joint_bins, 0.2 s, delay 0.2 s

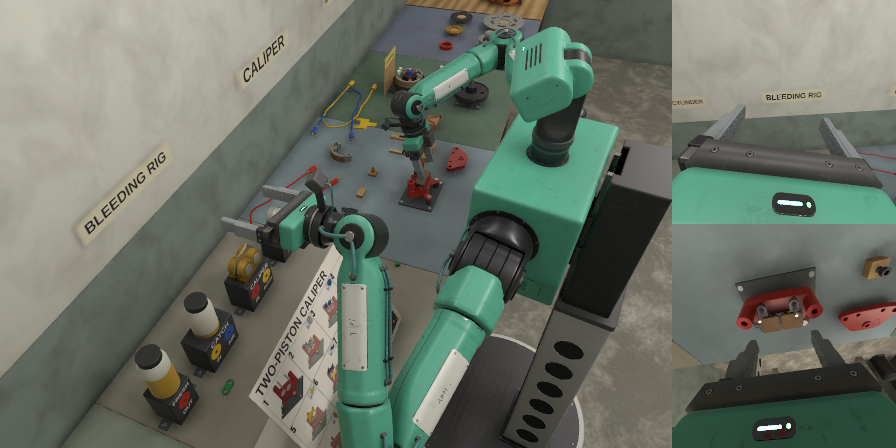R joints 91 57 -98 125 -78 93 60, 399 -246 110, -31 -4 -95, 14 -99 0, 78. L joints 8 73 45 142 57 -76 -150, 444 438 499, 99 9 -7, 7 -97 -22, 110. Torso joints 637. Base. Camera -42 897 1099, 40 -58 -71, -86 -51 -6

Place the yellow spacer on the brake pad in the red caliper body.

130 136 130 114 115 125 102 181 128 128 128 128 128 128 128 255 128 128 128 128
